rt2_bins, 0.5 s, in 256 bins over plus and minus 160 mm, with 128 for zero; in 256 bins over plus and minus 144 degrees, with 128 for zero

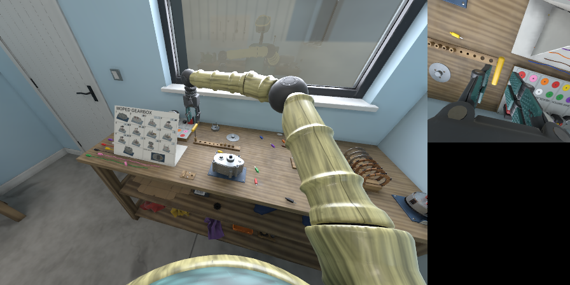R 923 14 193, 1 0 -100, 38 93 1, 40. Base. Camera 136 -11 618, 78 -10 -62, -13 -99 0

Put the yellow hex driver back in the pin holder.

0 128 128 174 128 128 128 165 128 128 128
